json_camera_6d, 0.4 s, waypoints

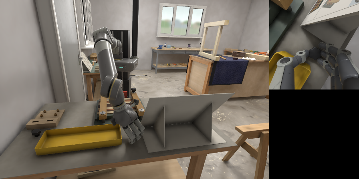R -14 222 697, 28 82 50, 65 22 -73, 34, tips 0 -28 176, 30 23 177, 0 30 179, -30 22 177. Base. Camera 1353, 3 -93 -37
{"arm": {"position": [-0.014, 0.222, 0.697], "rotation": [0.709, -0.527, 0.469, 0.648, 0.224, -0.728], "gripper": 0.034, "thumb": [0.000, -0.028, 0.176], "index": [0.030, 0.023, 0.177], "middle": [0.000, 0.030, 0.179], "ring": [-0.030, 0.022, 0.177]}, "base": [0.000, 0.000, 0.000]}

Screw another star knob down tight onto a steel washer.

{"arm": {"position": [-0.012, 0.129, 0.660], "rotation": [0.709, -0.527, 0.469, 0.648, 0.224, -0.728], "gripper": 0.019, "thumb": [0.000, -0.024, 0.175], "index": [0.030, 0.025, 0.178], "middle": [0.000, 0.022, 0.177], "ring": [-0.030, 0.023, 0.177]}, "base": [0.000, 0.000, 0.001]}
